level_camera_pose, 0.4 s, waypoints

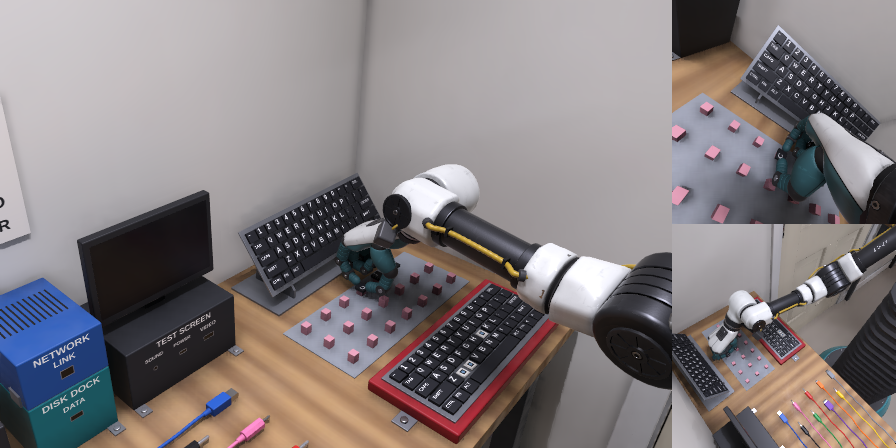R 69 549 774, -1 100 1, -77 -1 64, 5, tips 18 32 107, 18 59 109, 6 44 74, -9 40 66, -21 39 59. Base. Camera 1360, 3 49 87, 100 -5 0
R517637444499600501423499564005t500500500i500500500m500500500r500500500l500500500 B500500500

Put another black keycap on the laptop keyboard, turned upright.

R518635443500600500425500567001t500502498i500497498m500500496r500500496l500500498
